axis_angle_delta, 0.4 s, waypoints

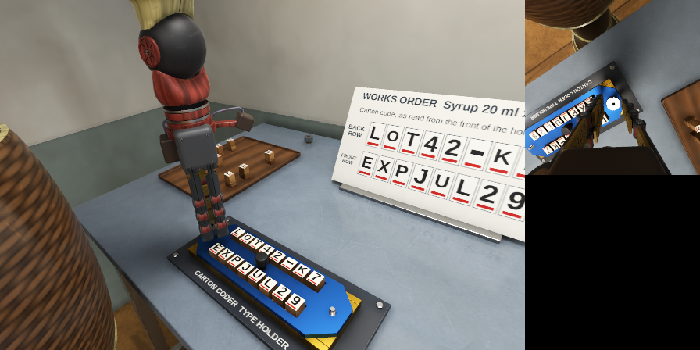R 314 -210 66, 0 0 -100, 79 61 0, 36. Base. Camera -24 -451 370, 81 33 -49, 32 -94 -9

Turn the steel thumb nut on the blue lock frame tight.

position: 0.0 0.0 0.0; rotation: -0.02 -0.01 1.00 13.8; gripper: 0.0
base: 0.0 0.0 0.0
